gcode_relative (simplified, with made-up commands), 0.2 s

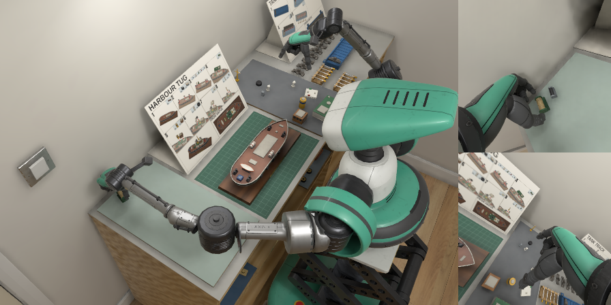R 468 -346 256, 1 1 -100, 100 -1 1, 72, tips 15 -12 123, 15 106 124, 6 44 74, -9 40 66, -21 39 60. L 738 349 54, -1 -1 -100, -96 28 1, 33, tips 15 -14 124, 15 -79 125, 6 -44 74, -10 -40 66, -22 -39 59. Base. Camera 26 771 1155, 35 -53 -77, -84 -55 0

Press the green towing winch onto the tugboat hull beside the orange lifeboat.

T1 G91 G1 X0.0 Y0.0 Z0.0 A0.0 B0.0 C0.0 S71.7
T2 G91 G1 X1.7 Y1.1 Z-9.8 A0.0 B0.0 C0.0 S26.8
T2 M100 (index) 0.0 0.9 0.0
